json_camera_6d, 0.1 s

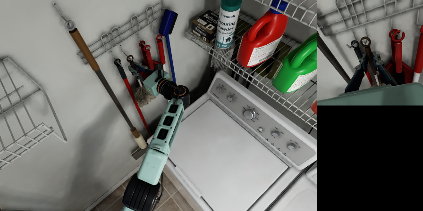R -106 -168 898, -67 -49 56, 71 -65 27, 18. Camera 1177, -13 -49 -86
{"arm": {"position": [-0.106, -0.168, 0.898], "rotation": [-0.227, -0.577, -0.784, 0.707, -0.652, 0.275], "gripper": 0.018}}

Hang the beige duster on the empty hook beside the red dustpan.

{"arm": {"position": [-0.109, -0.171, 0.902], "rotation": [-0.196, -0.546, -0.814, 0.706, -0.655, 0.269], "gripper": 0.000}}
